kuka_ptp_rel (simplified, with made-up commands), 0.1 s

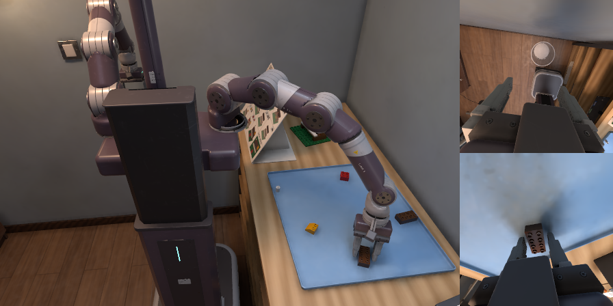R joints 126 70 17 53 -19 38 -92, -289 -585 27, -20 8 -98, -33 -94 -1, 45. L joints 5 29 22 90 0 38 -5, 476 225 198, 0 0 -100, 0 -100 0, 94. Torso joints 798. Base. Camera -866 -194 886, 79 0 -62, -3 -100 -4

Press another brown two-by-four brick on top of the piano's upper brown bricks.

R: PTP_REL {A1 0.02, A2 0.16, A3 0.01, A4 -0.10, A5 -0.03, A6 -0.07, A7 0.01}
